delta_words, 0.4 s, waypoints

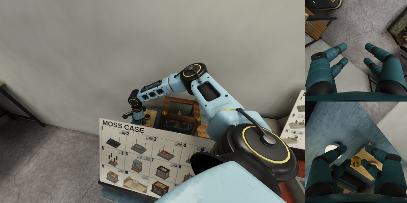R -87 614 435, 0 100 1, -52 -1 86, 35, tips 18 -26 131, 19 26 131, -19 18 131, -19 -19 131. L -550 404 -23, 0 100 1, -84 0 -55, 36, tips 19 26 131, 19 -26 131, -19 -26 131, -19 26 131. Base. Head -39 44. Camera 700, 0 70 72, 100 0 0

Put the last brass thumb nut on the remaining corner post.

R right 71 up 82 away 51 ccw 13 open 1i500500500m500487496r500514495 L right 1 close 1t500500500i500500500m500500500r500500500 B500500500
